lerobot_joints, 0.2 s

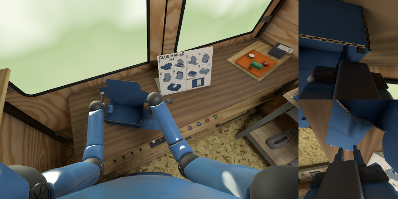R joints -26 13 93 -9 -98 -95, 508 -44 98, 19 -7 -98, 86 50 13, 31. L joints 10 8 82 10 -64 159, 583 271 26, 47 -7 -88, 14 99 0, 13. Torso joints 706. Base. Head 0 56. Camera 99 -2 860, 56 0 -83, 0 -100 0
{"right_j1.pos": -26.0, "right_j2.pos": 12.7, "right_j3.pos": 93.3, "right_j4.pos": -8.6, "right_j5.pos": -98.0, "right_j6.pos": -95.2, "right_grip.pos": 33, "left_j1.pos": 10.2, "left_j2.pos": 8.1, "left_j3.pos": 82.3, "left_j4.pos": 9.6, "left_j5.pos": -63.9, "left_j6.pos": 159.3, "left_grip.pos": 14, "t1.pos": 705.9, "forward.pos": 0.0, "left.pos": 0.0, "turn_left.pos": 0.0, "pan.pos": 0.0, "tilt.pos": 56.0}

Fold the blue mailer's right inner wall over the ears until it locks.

{"right_j1.pos": -21.7, "right_j2.pos": 5.6, "right_j3.pos": 99.3, "right_j4.pos": -10.6, "right_j5.pos": -89.8, "right_j6.pos": -119.6, "right_grip.pos": 0, "left_j1.pos": 10.5, "left_j2.pos": 7.2, "left_j3.pos": 81.6, "left_j4.pos": 10.8, "left_j5.pos": -60.7, "left_j6.pos": 158.3, "left_grip.pos": 7, "t1.pos": 705.3, "forward.pos": 0.0, "left.pos": 0.1, "turn_left.pos": 0.0, "pan.pos": 0.0, "tilt.pos": 56.0}
